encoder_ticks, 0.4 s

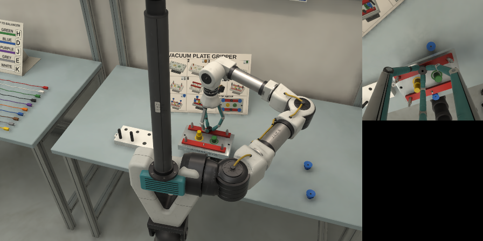R joints 97 36 -85 101 -86 97 32, 488 -73 114, -1 0 -100, -84 -55 1, 18, tips 0 -16 199, 13 9 199, -13 9 199. Torso joints 306. Base. Camera -662 -225 1246, 71 17 -68, 22 -98 -2
3154,2457,1084,3198,1069,3153,2416,18,0,-16,199,13,9,199,-13,9,199,306,0,0,2048

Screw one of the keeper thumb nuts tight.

3168,2461,1067,3196,1081,3136,3131,4,0,6,191,-13,-8,187,13,-11,186,306,0,0,2048
